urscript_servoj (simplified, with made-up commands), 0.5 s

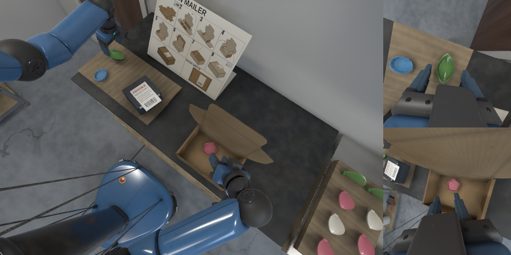R joints 26 -3 109 36 -97 -41, 457 -258 147, 35 47 -81, 43 -85 -31, 34. L joints 16 33 52 -15 -83 85, 590 419 71, -4 25 -97, 99 16 0, 74. Torso joints 845. Base. Camera 318 -217 726, 28 16 -95, 62 -78 5
right: servoj([0.4600, -0.0544, 1.9074, 0.6243, -1.6916, -0.7126])
right: rq_move(162)
left: servoj([0.2752, 0.5729, 0.9017, -0.2616, -1.4497, 1.4807])
left: rq_move(53)
set_torso([0.845])
set_base([0.000, 0.000, 0.0000])

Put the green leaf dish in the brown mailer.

right: servoj([0.4602, -0.0536, 1.9061, 0.6244, -1.6915, -0.7129])
left: servoj([0.2716, 0.5982, 0.7824, -0.2661, -1.3599, 1.5092])
set_base([0.000, 0.000, 0.0002])
